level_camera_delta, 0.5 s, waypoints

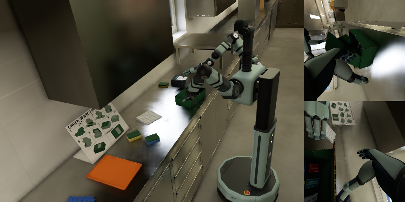R 203 839 1841, -39 87 31, -92 -35 -18, 81, tips 11 -31 88, 18 103 96, 3 103 97, -11 104 94. L 140 945 1690, -52 75 42, -58 5 -82, 70, tips 13 2 104, 18 -81 106, 4 -80 105, -11 -81 102. Base. Camera 1975, -7 48 87, 99 14 0

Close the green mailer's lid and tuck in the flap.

R514521494499501500500t500498499i500500499m500500500r500500500 L477498519494500492508t500506500i500495500m500494500r500494500
